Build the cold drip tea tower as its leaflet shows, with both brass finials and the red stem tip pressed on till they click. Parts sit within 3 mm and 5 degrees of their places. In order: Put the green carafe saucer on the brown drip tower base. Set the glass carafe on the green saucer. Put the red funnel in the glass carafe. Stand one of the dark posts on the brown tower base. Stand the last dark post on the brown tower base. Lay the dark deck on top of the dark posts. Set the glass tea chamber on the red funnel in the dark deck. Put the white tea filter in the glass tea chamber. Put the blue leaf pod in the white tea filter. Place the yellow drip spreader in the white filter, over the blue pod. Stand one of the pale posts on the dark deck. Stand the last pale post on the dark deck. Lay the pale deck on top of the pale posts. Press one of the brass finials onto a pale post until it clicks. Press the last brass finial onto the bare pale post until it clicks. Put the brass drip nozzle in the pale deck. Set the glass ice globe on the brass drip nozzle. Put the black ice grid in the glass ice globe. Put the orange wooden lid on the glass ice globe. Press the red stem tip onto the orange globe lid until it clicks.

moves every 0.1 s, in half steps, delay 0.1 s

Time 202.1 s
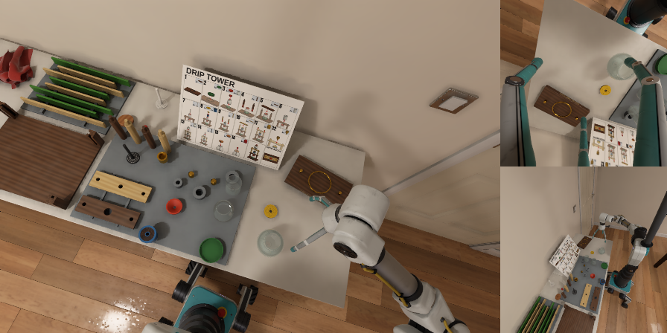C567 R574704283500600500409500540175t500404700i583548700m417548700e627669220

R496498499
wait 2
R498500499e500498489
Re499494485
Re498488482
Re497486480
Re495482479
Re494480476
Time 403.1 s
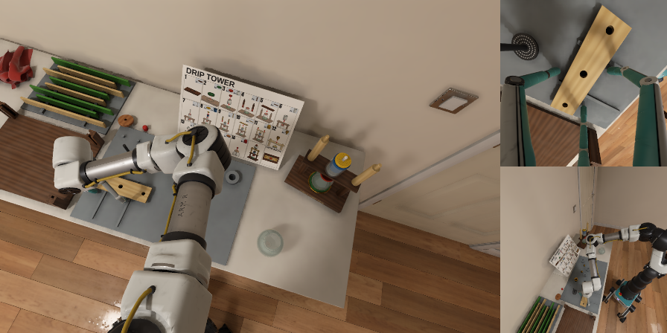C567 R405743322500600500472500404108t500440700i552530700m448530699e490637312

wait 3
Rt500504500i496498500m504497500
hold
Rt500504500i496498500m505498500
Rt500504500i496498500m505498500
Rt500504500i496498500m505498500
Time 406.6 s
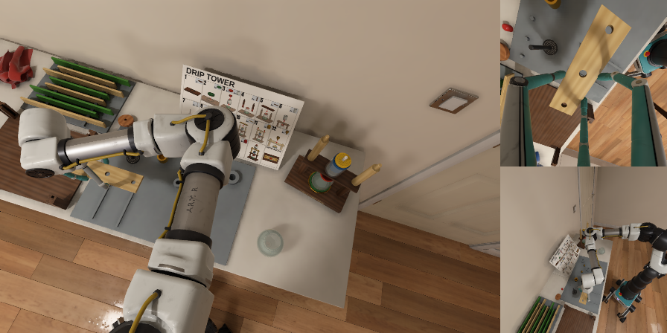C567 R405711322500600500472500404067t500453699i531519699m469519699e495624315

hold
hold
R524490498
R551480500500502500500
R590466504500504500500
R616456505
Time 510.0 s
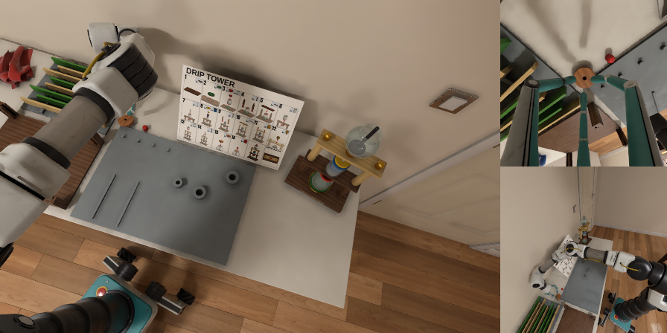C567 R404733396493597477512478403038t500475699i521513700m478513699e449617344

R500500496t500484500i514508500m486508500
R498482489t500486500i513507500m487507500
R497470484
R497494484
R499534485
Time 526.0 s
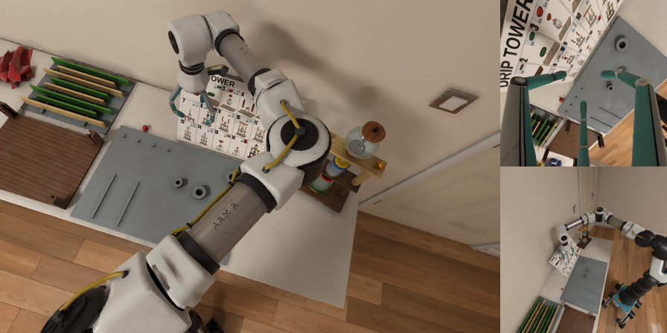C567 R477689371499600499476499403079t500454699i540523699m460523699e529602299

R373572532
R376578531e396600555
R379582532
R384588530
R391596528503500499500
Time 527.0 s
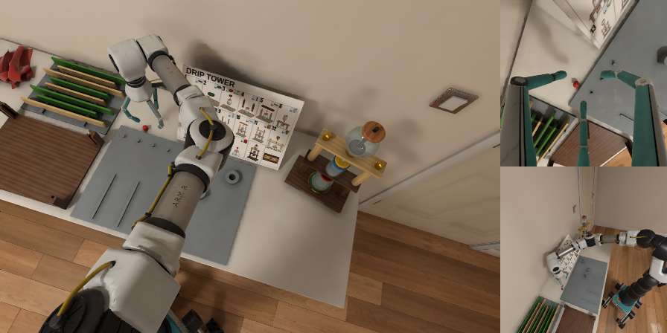C567 R432724384500600499476499403079t500454699i540523699m460523699e489637316

R449558511
R468534505
hold
hold
hold
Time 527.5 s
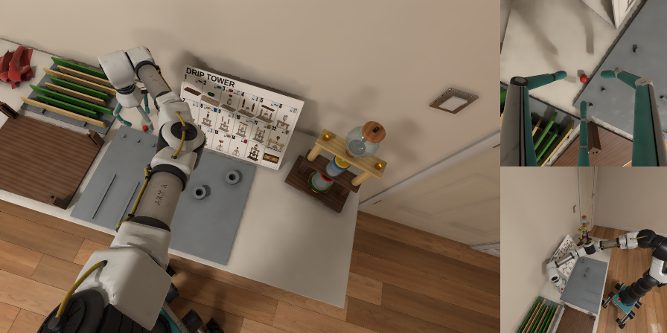C567 R423736387500600499476499403079t500454699i540523699m460523699e476643317

hold
R500518496t500502500i498498500m502499500
R501538496t500508500i493496500m507496500
R501548496t500512500i490494500m510494500
R501544496t500512500i490494500m510494500
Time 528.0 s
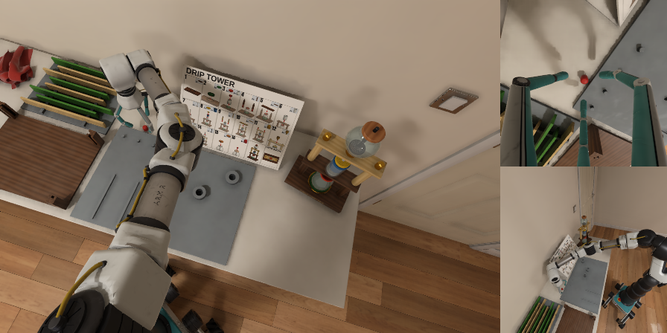C567 R422739387500600500476500403068t500460699i535520699m465520699e475644316

R501528496t500510500i490494500m510495500
Rt500502500i496498499m504498500
Rt500507499i491495498m509495498
Rt500502500i498499500m502499500
Rt500502500i497498500m503498500
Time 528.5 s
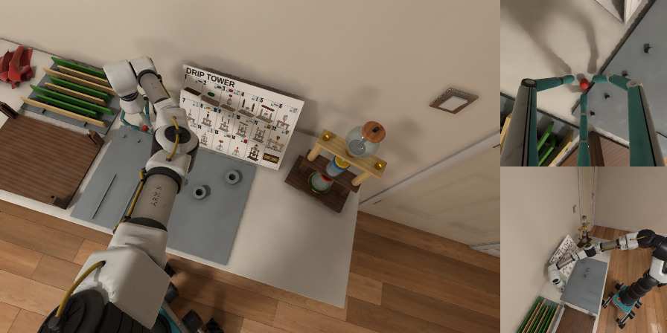C567 R423745387500600500476500403038t500474698i521512698m478513698e472646316

Rt500498501i502501501m498501501
Rt500501501i499500501m501500501
Rt500504501i497498501m503498501
Rt500505500
Rt500506500i496497500m504497500
Rt500506500i495497500m505497500
Rt500505500i495498500m505498500
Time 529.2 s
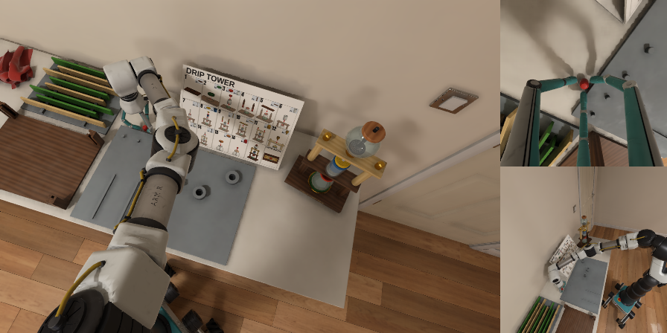C567 R422745387500600500476500403028t500480700i517510700m482510700e472646316

Rt500506500i495498500m505498500
Rt500505500i495497500m505497500
Rt500505500i499499500m501499500
Rt500505498i494496497m506496497
Rt500511496i485492494m515492494
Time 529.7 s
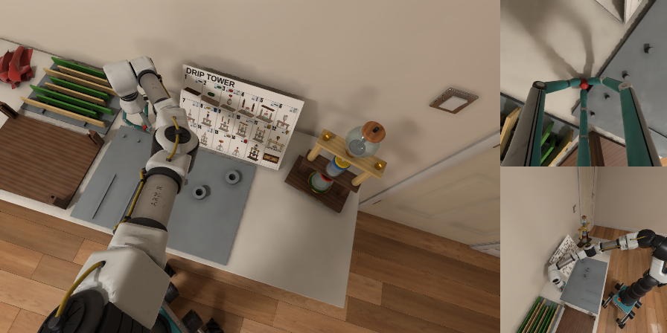C567 R422744387500600500476500403017t500486700i513508700m486508700e472646316

Rt500517493i477487490m523487490
Rt500517493i477487490m523487490
hold
Rt500515494m523487490
hold
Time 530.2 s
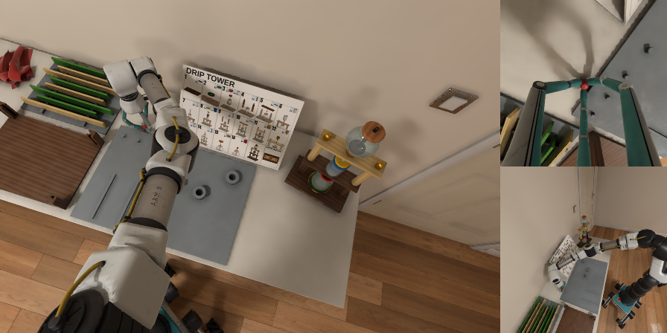C567 R423745387500600500476500403014t500489698i512508699m487508699e472646316

hold
R500478496
R500460496
R501448498
R501450496
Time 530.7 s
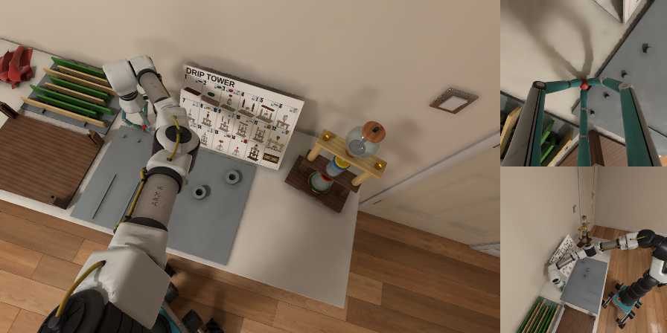C567 R422743387500600500476500403014t500489698i512508699m487508699e473645316

R501464496
Ri477487490m524488490
hold
hold
hold
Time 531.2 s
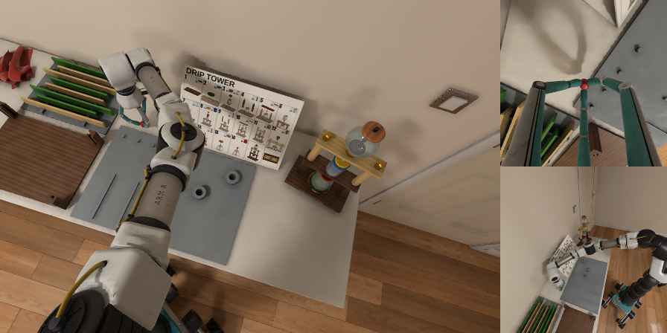C567 R422737387500600500476500403014t500489698i512508699m488508699e476643316

R518480492500504500500
R540464485500508500500
R570440477500512500500
R592424470498514499500
R606412467497518501500
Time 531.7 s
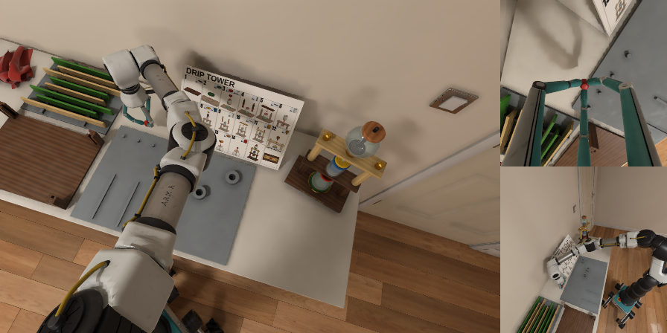C567 R429731385500600500472500404014t500489698i512508699m488508699e482641316

R614408463497520501500t500514495i476487489m524488489
R616406462497520501500
R620408459497520501500
R622410460497520501500
R624414459497522501500
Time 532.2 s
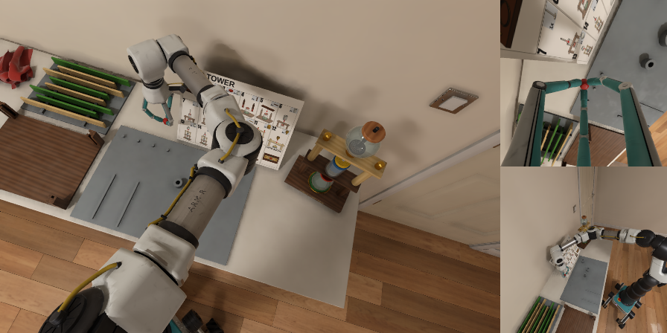C567 R451715378499600500460499408014t500489698i512508699m488508699e506629311

R624414459497522501500
R623414460497522501500
R623416460497522501500i476488490m524488490
R623416460497522501500
R624416459497522501500
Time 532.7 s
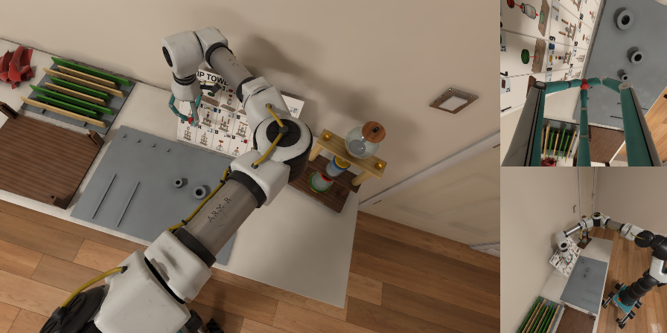C567 R475699371498600499447498415014t500489698i512508699m488508699e526608301

R626416459497522501500
R626416459497522501500
R626416459499522502500e535406430
R626418459499522502500e533424429
R626418459499522502500e531436428
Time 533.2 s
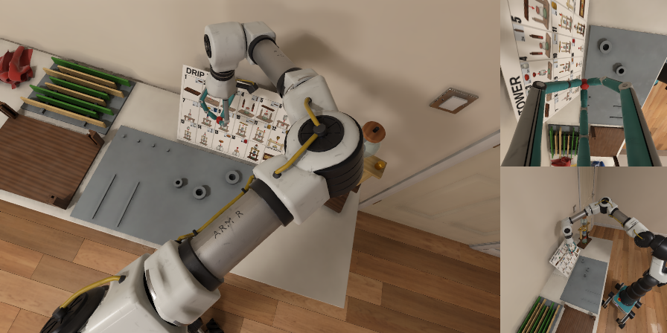C567 R499683364497600498435497424014t500489698i512508699m488508699e535583288

R626418459497522501500e528448429
R626418459498522499500
R626418459498522499500
R626418459498522499500t500513496i475488489m524489490
R626418459497522501500
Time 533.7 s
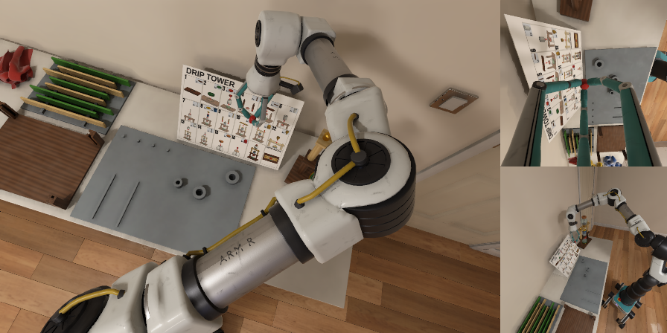C567 R524668357497600498425496434014t500489698i512508699m488508699e541571273

R626418459497522501500
R624418459499522502500
R624418459500522500500
R624418459500522500500
R624418459498522499500
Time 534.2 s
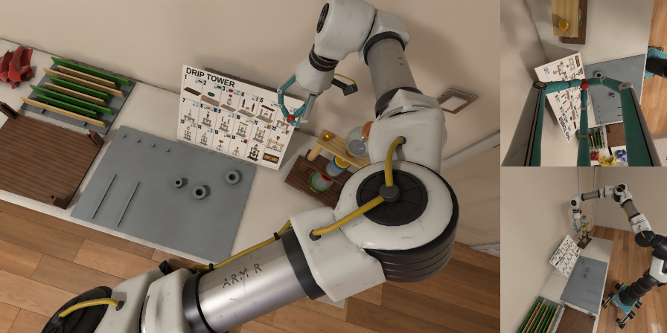C567 R548653349495600498416495446014t500489699i512508699m488508699e543564262

R623418460498522499500
R623418460498522499500
R623422460498522499500
R626426459498522499500
R624438459498522499500
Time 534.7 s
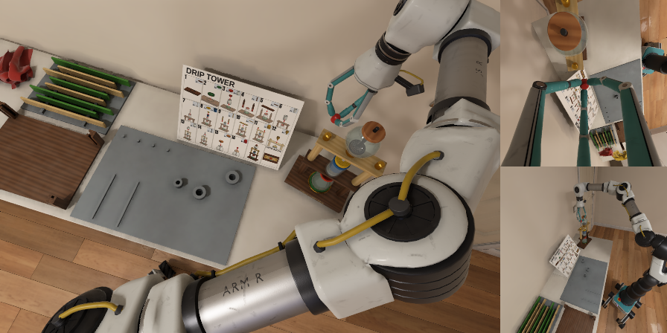C567 R573637342494600498409494460014t500489699i512508699m488508699e544562258

R616450462500520500500
R597470468500518500500m525489489
R574482474500514500500
R542494484
R519496490
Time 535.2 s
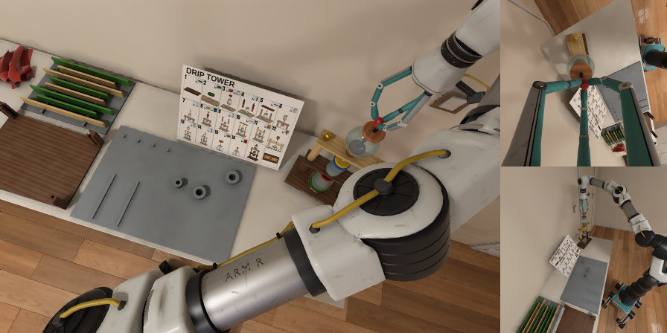C567 R594630336493600499404493471014t500489699i512508699m488508699e544567263

hold
hold
hold
hold
R494504498499500497500i475489489
R492508497500500496500
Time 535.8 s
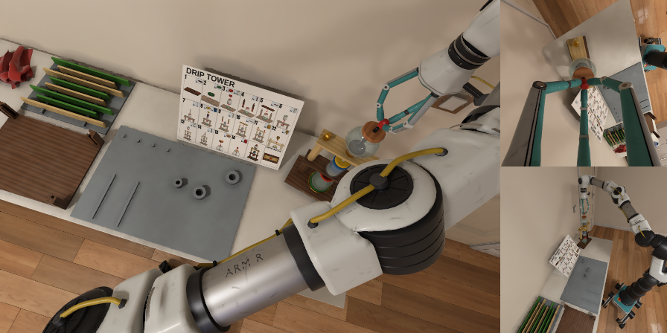C567 R596630335494600498404493472014t500489699i512508699m488508699e544569264

R492512497500500494500
R492512497
R492514497501500496500
R492518497
R494518498
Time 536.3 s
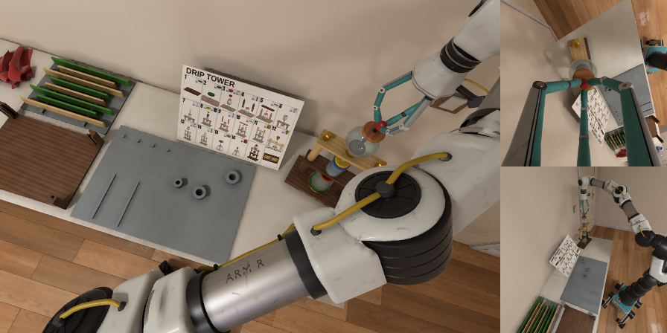C567 R595633335497600498404496472014t500489699i512508699m488508699e545567262

R494514498
R496512499
R496512499
R496514499
R496514499
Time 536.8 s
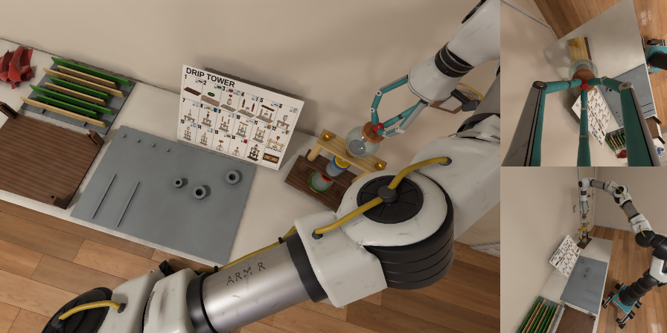C567 R595635335497600499404496472014t500489699i512508699m488508699e545568261

R496516499
R496518499
hold
hold
hold
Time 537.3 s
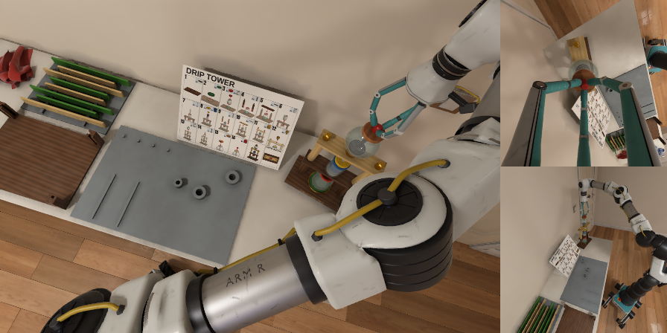C567 R595637335497600499404497472014t500489699i512508699m488508699e546568261

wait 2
R496502499
R496498499
R496492499
R496488499
hold
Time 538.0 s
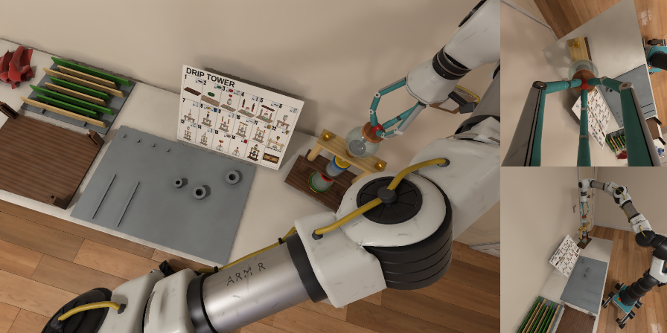C567 R595637335497600499404496472014t500489699i512508699m488508699e546569261

hold
Rt500513496i474489489
hold
hold
hold
hold
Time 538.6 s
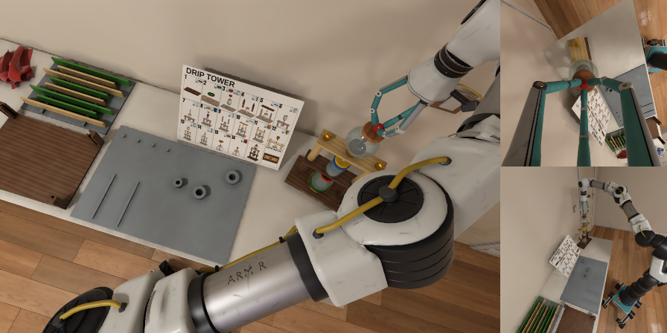C567 R595636336497600499404496472014t500488699i511508699m488508699e545568261

R492496497
R490498498
hold
R492498497
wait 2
R495498496501500498500
R492500497
